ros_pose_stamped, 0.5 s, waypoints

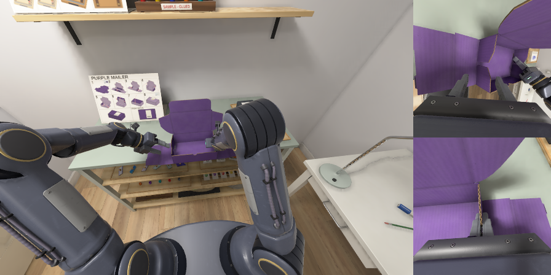R 556 -116 862, 60 0 -80, 0 -100 0, 2. L 505 156 919, 16 -63 -76, 1 -77 64, 60. Base. Camera 51 -9 1471, 67 -8 -74, -12 -99 0
right_pose: {position: {x: 0.5560, y: -0.1163, z: 0.8625}, orientation: {x: -0.948, y: 0.000, z: -0.318, w: 0.000}}
right_gripper: {position: 0.0025}
left_pose: {position: {x: 0.5050, y: 0.1560, z: 0.9189}, orientation: {x: 0.937, y: 0.031, z: 0.076, w: 0.340}}
left_gripper: {position: 0.0599}
base: {forward: 0.0000, left: 0.0000, turn_left: 0.000}

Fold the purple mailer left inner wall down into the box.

right_pose: {position: {x: 0.5561, y: -0.1163, z: 0.8611}, orientation: {x: -0.948, y: 0.000, z: -0.318, w: 0.000}}
right_gripper: {position: 0.0001}
left_pose: {position: {x: 0.4754, y: 0.2468, z: 0.9033}, orientation: {x: 0.940, y: 0.031, z: 0.087, w: 0.330}}
base: {forward: -0.0001, left: 0.0000, turn_left: 0.000}
